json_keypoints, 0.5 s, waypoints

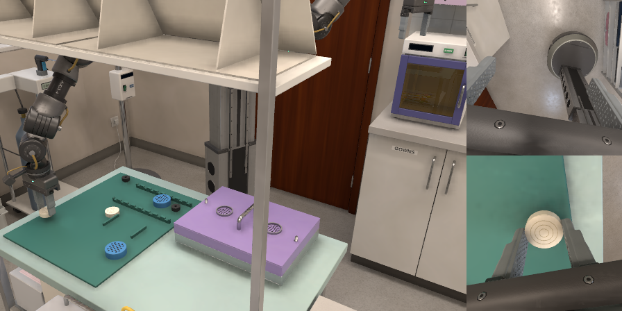R 81 -814 43, 0 0 -100, -91 -41 0, 42. L 400 410 511, 0 0 -100, 0 -100 0, 110. Base. Camera 1314 -957 760, -75 50 -43, 55 83 1
{"right": {"points": [81.0, -814.0, 162.8, 109.3, -801.5, 42.8, 53.3, -827.0, 42.7]}, "left": {"points": [400.2, 410.4, 630.9, 400.2, 345.4, 510.9, 400.1, 475.4, 510.9]}, "base": [0.0, 0.0, 0.000]}

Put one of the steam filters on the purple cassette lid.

{"right": {"points": [107.0, -786.3, 257.8, 131.6, -775.4, 137.8, 82.9, -797.5, 137.7]}, "left": {"points": [399.5, 411.2, 630.9, 399.6, 346.2, 510.9, 399.4, 476.2, 510.9]}, "base": [0.1, -0.1, 0.000]}
